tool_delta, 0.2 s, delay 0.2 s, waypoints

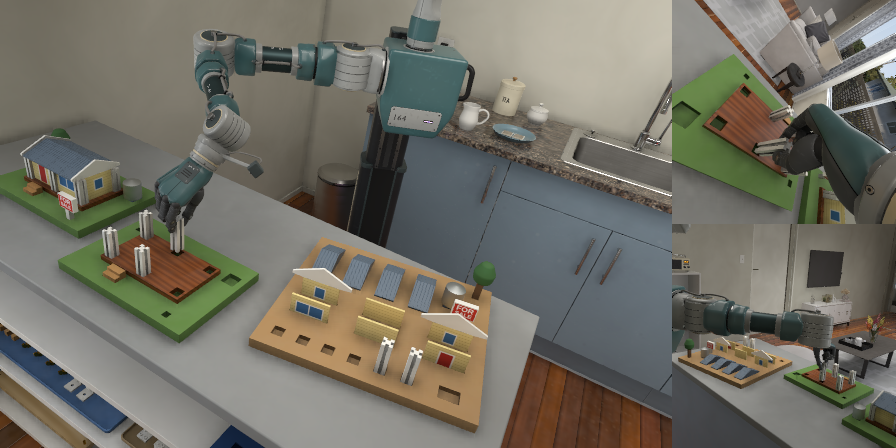R -242 569 835, -21 97 11, -50 -1 -86, 7, tips 15 31 125, 15 60 126, 6 44 71, -10 40 63, -21 39 57. Base. Camera 1538, 8 53 85, 99 -15 0

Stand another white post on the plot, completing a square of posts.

R504500516500501501493t500503499i500497499m500500500r500500500l500500500 B500500500
